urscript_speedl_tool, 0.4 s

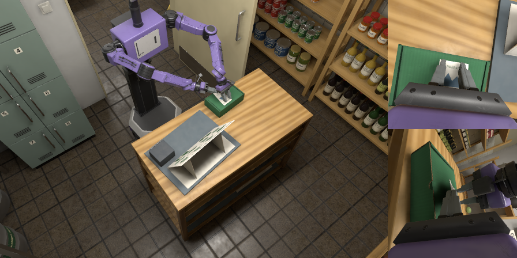R 127 1619 1322, 97 23 -11, 20 -95 -23, 0. L 199 1622 1260, 31 88 -35, -75 0 -66, 32. Base. Camera 2583, -2 85 53, 100 2 0

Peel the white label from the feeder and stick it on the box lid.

speedl(in_tool([-0.001, 0.007, -0.062, 0.00, 0.00, 0.00]), a=5) # right
rq_move(219) # right
speedl(in_tool([-0.003, 0.000, 0.000, 0.00, 0.00, 0.00]), a=5) # left
rq_move(168) # left
set_base([0.000, 0.000, 0.000])
